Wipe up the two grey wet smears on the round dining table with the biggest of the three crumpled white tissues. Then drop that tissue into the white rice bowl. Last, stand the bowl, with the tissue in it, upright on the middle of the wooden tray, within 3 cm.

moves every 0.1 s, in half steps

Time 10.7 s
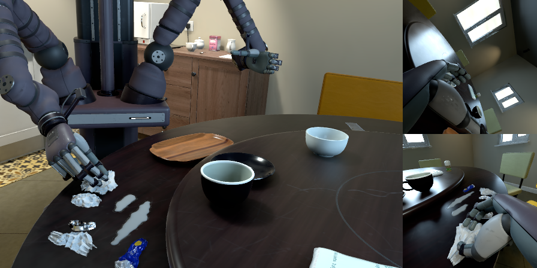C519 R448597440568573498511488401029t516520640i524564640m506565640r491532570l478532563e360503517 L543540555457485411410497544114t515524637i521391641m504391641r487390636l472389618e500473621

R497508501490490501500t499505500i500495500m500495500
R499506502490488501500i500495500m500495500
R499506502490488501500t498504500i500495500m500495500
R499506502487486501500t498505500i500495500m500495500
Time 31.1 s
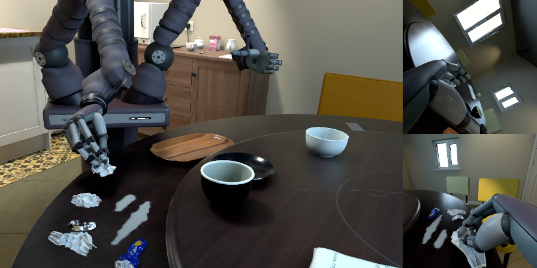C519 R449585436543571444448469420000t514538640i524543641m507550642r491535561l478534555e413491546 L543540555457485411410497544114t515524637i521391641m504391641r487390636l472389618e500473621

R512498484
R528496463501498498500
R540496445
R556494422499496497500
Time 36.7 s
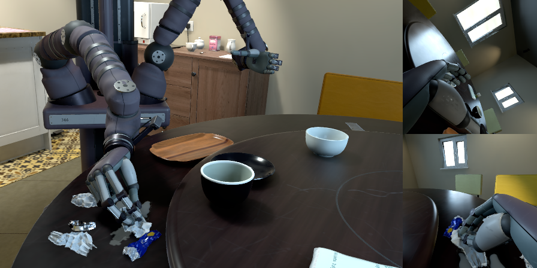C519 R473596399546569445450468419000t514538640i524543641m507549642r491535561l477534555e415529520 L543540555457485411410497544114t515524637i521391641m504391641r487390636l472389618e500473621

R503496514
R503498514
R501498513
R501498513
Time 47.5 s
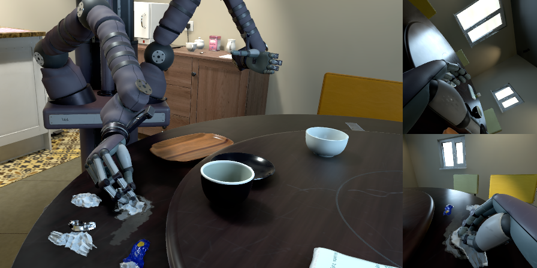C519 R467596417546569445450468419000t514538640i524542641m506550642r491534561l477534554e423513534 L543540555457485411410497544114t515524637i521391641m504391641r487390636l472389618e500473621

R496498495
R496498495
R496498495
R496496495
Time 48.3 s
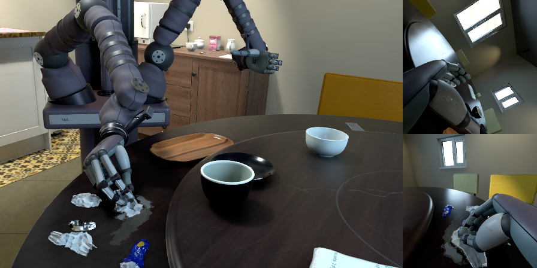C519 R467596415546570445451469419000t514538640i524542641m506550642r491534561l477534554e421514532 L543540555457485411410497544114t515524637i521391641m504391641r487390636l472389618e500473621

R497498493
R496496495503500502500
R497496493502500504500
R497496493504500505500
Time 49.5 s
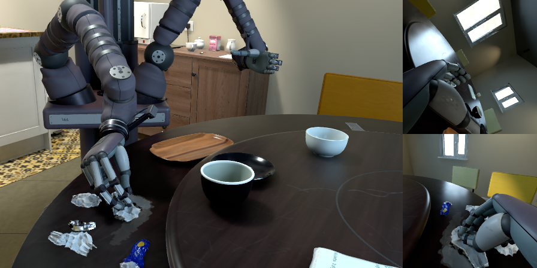C519 R466596411538580453453473416000t514538640i524542641m506550642r491534561l477534554e411515524 L543540555457485411410497544114t515524637i521391641m504391641r487390636l472389618e500473621

R504496493510498506500
R506496494508498505500
R508496498
R511498502503500502500
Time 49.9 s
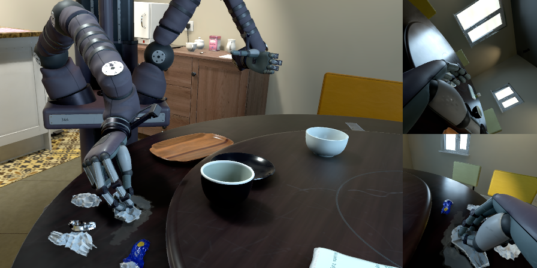C519 R468596410536583457455476414000t514538640i524542641m506550642r491534561l477534554e408517521 L543540555457485411410497544114t515524637i521391641m504391641r487390636l472389618e500473621

R511498502503500502500
R511498505
R511498505502500501500
R510496506
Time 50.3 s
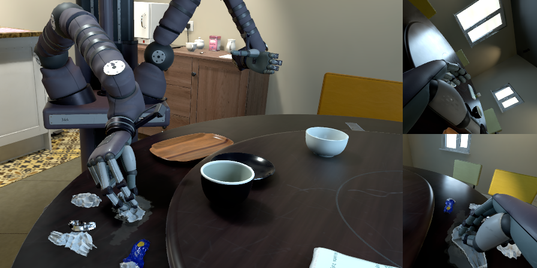C519 R470596410535584459455476414000t514538640i524542641m506550642r491534561l477534554e409518520 L543540555457485411410497544114t515524637i521391641m504391641r487390636l472389618e500473621

R509498508
R508498510502500501500
R506498509
R505498510
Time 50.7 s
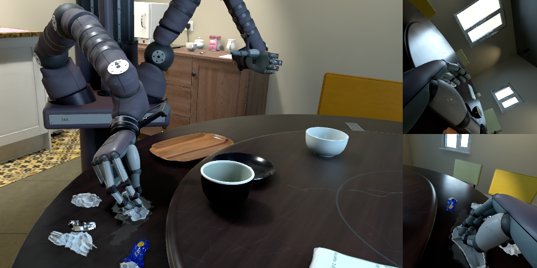C519 R471596412534585459455477414000t514538640i524542641m506550642r491534561l477534554e409519520 L543540555457485411410497544114t515524637i521391641m504391641r487390636l472389618e500473621

R504498509
R504498512
R503498511
R503498511
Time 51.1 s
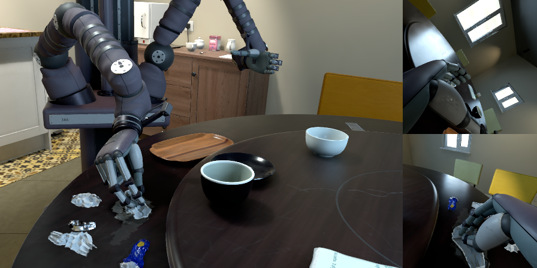C519 R472596413534585459455477414000t514538640i524542641m506550642r491534561l477534554e410518521 L543540555457485411410497544114t515524637i521391641m504391641r487390636l472389618e500473621

R503498511
R503496511
R503496514
R501496513
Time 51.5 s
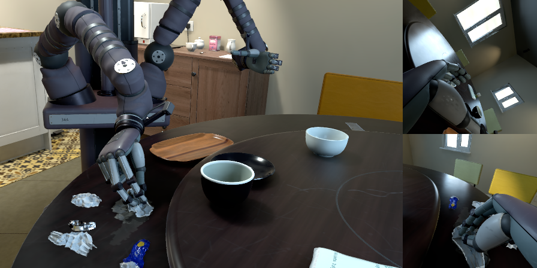C519 R473596415534585459455477414000t514538640i524542641m506550642r491534561l477534554e411517522 L543540555457485411410497544114t515524637i521391641m504391641r487390636l472389618e500473621

R501498513
R500498512
R500498512
R500498512
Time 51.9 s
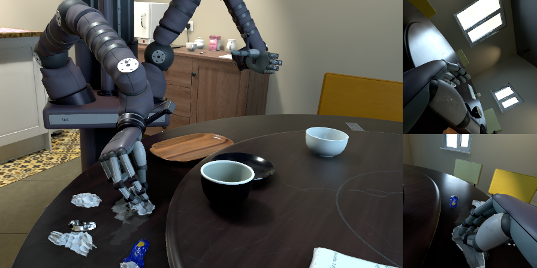C519 R474596417534585459455477414000t514538640i524542641m506550642r491534561l477534554e411515523 L543540555457485411410497544114t515524637i521391641m504391641r487390636l472389618e500473621

R500498512
R500498512
R498498511
R497498512
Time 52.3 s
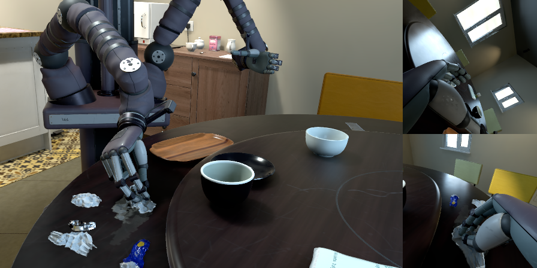C519 R474596419534585459455477414000t514538640i524542641m506550642r491534561l477534554e412514524 L543540555457485411410497544114t515524637i521391641m504391641r487390636l472389618e500473621

R495498511
R495498511
R495498511
R497498512
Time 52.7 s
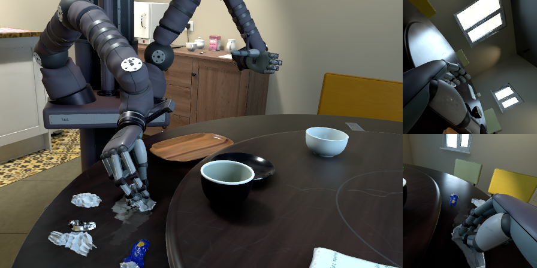C519 R473596420534585459455477414000t514538640i524542641m506550642r491534561l477534554e412513525 L543540555457485411410497544114t515524637i521391641m504391641r487390636l472389618e500473621

R498498511
R497496508
R497498505
hold
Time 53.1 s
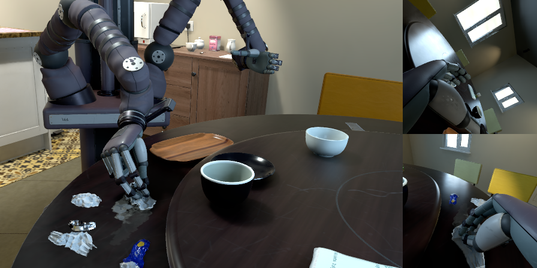C519 R473596422534585459455477414000t514538640i524542641m506550642r491534561l477534554e412511526 L543540555457485411410497544114t515524637i521391641m504391641r487390636l472389618e500473621

hold
hold
R495498504e507498507
R491498506e508494510
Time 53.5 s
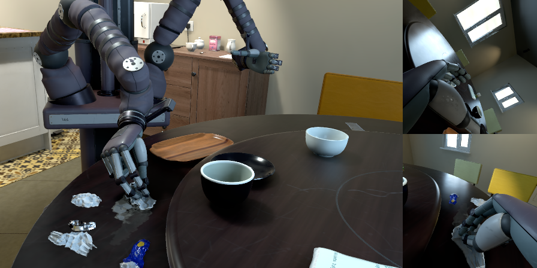C519 R473596422534585459455477414000t514538640i524542641m506550642r491534561l477534554e412511526 L543540555457485411410497544114t515524637i521391641m504391641r487390636l472389618e500473621

R489498510498500499500e505490510
R487496509
R488498511
R486498510498500499500
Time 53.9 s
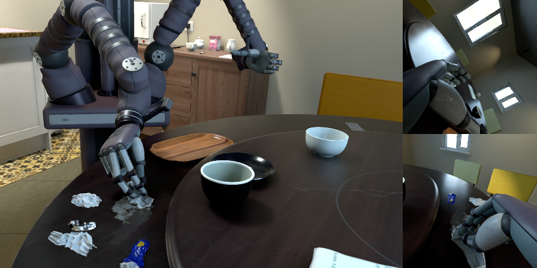C519 R472596423534584459455476414000t514538640i524542641m506550642r491534561l477534554e413509528 L543540555457485411410497544114t515524637i521391641m504391641r487390636l472389618e500473621

R486498508
R484498507498500499500
R485498502
R485498502498500499500
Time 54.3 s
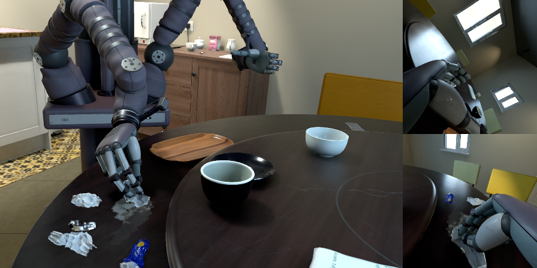C519 R469596424535584458455476414000t514538640i524542641m506550642r491534561l477534554e412508529 L543540555457485411410497544114t515524637i521391641m504391641r487390636l472389618e500473621

R487498499
R487498494498500499500
R488498493
R488498490498500499500
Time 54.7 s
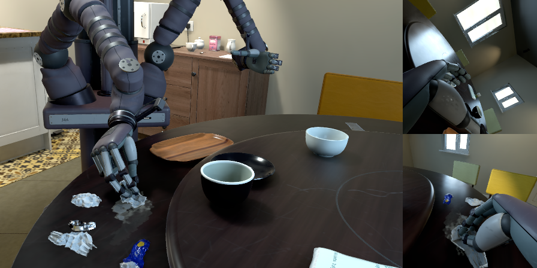C519 R467596423535583458455475414000t514538640i524542641m506550642r491534561l477534554e412507529 L543540555457485411410497544114t515524637i521391641m504391641r487390636l472389618e500473621

R489498491
R492498490497500498500
R494498491
R494498491
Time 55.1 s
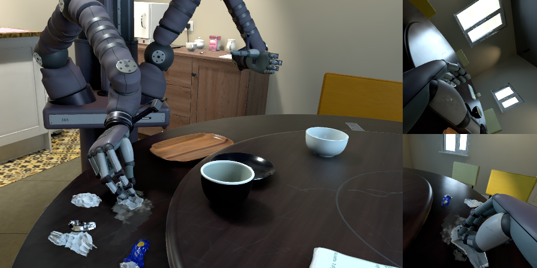C519 R466596421536583456455475415000t514538640i524542641m506550642r491534561l477534554e412508529 L543540555457485411410497544114t515524637i521391641m504391641r487390636l472389618e500473621

R495498490499500497500
R495498490
R496498491
R496498491498500499500
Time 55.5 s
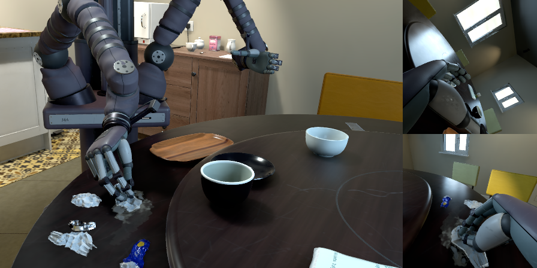C519 R466596419537582456454475415000t514538640i524542641m506550642r491534561l477534554e411509527 L543540555457485411410497544114t515524637i521391641m504391641r487390636l472389618e500473621

R496498491
R496498491498500499500
R496498491
R496498491498500499500
